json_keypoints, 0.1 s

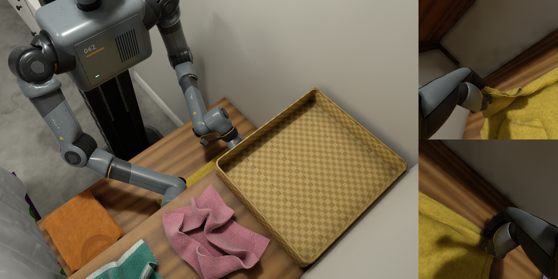R 653 -90 797, -3 0 -100, 100 0 -3, 15, tips 17 32 122, 25 63 124, 6 65 124, -14 63 121. L 582 192 888, 33 4 -94, -93 -14 -33, 0, tips 16 -47 120, 24 -58 125, 6 -57 124, -13 -51 121. Base. Camera 875 -259 2010, -37 33 -87, 64 77 2
{"right": {"points": [656.7, -90.2, 917.1, 635.7, -90.0, 797.7, 671.2, -90.0, 796.7], "thumb": [17.4, 32.2, 122.3], "index": [25.0, 63.4, 123.8], "middle": [5.6, 64.9, 124.2], "ring": [-14.0, 62.6, 121.4]}, "left": {"points": [542.7, 187.0, 1001.7, 572.5, 190.7, 885.1, 591.2, 193.4, 891.6], "thumb": [15.9, -47.4, 120.3], "index": [24.5, -57.8, 124.8], "middle": [5.6, -57.0, 124.0], "ring": [-12.9, -51.2, 121.1]}, "base": [0.0, 0.0, 0.000]}

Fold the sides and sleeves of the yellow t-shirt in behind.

{"right": {"points": [656.9, -90.2, 916.0, 644.7, -90.1, 796.2, 664.7, -90.1, 795.8], "thumb": [21.4, 65.2, 107.3], "index": [23.0, 44.4, 116.8], "middle": [5.6, 54.9, 120.2], "ring": [-13.4, 61.1, 121.3]}, "left": {"points": [543.0, 186.9, 1001.5, 572.7, 190.7, 884.9, 591.4, 193.4, 891.5], "thumb": [21.9, -75.0, 104.1], "index": [22.5, -35.8, 114.4], "middle": [5.6, -46.2, 118.7], "ring": [-13.0, -51.1, 121.1]}}
